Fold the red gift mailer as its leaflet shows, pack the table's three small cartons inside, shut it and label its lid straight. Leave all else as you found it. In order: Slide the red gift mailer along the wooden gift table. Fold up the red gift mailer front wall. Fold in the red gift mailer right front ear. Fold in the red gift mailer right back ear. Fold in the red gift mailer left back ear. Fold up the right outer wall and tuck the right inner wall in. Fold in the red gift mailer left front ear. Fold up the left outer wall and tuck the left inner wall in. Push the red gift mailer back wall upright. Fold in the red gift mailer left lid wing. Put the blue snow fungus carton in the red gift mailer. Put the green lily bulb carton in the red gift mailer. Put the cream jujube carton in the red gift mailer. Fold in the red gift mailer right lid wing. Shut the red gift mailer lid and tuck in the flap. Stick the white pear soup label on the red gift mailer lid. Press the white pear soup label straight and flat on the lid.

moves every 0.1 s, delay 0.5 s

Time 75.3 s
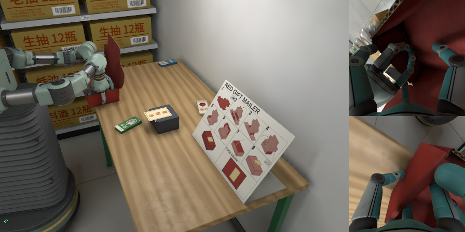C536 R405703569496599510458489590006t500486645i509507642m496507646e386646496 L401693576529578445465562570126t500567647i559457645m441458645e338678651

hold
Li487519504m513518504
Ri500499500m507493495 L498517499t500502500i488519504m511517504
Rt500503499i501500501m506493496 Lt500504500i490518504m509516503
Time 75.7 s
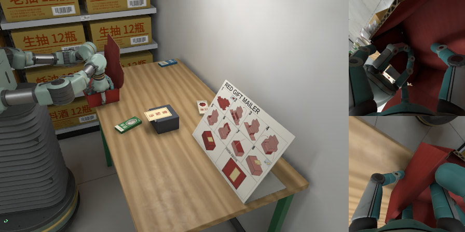C536 R404703569496599510458489590006t500486645i509507642m496507646e386646496 L401693576529577444466563569126t500564647i560455644m441456645e338679652

Rm505494496 Lt500506500i492516504m507514503
Rt500502500i502500501 Lt500507500i494515504m505513503
Rm504494497 Lt500508499i495515503m504513502
Lt500509499i496514503m503512502
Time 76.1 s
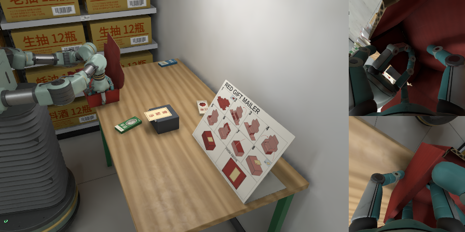C536 R405703569496599510458489590006t500486645i509507642m496507646e386646496 L401694575530577443467564569120t500556648i559454644m442456645e338679651

Rm503494497 Li497514503m502512503
Rt500502499 Lt500509499
Ri503500501m503493497 Li498513503
hold
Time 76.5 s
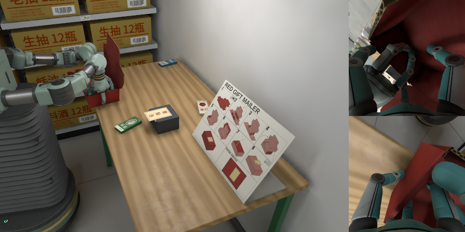C536 R405703569496599510458489590007t500486645i510508643m496507646e386646496 L401694576530577443466564569121t500556648i559454644m442456645e338680651

Lt500509499m502511502
Rt500502500 L499518498
L499520498
L499523498
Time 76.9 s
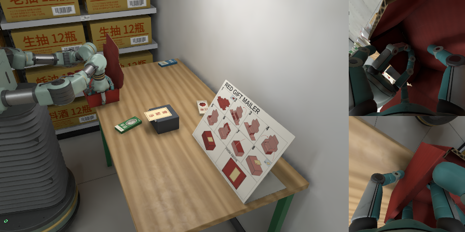C536 R404703569496599510458489590008t500486645i511508643m496507646e386646496 L401694576529577443466564569122t500557647i559454644m441456644e338679651

L499525497
L499525497t500509500
hold
Lt500509500
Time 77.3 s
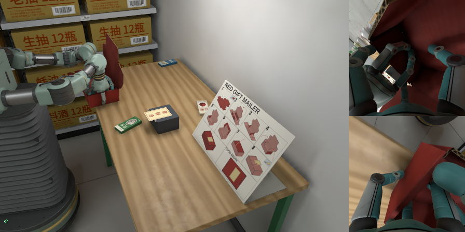C536 R404704569496599510458489590009t500486645i513508644m496507646e386647496 L401694576529577443466564569123t500558647i560454644m441455644e338679651

L499523496
hold
Lt500509500
Rt500506498i496497498m509491494 L499521496
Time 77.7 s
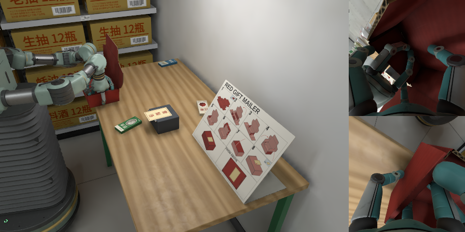C536 R404704569496599510458489590010t500485645i513508644m495507646e386647496 L401695576530577443467564569124t500558647i560452643m441454643e337680652

Rt500515493i485491491m519485485 L499515496
Rt500523486i475485481m528480473 L499508496t500508500m503514504
R500501499i477486483m527479473 L499502496505501504500i495516504m504514504
R499499499t500514492i486491491m518486485 L499496496t500506499
R499498499t500503499i498498499m504496498 L498492497i494514503m505512503
Rt500498501i502501501m498501501 L497487500t500505499i498508502m502506502
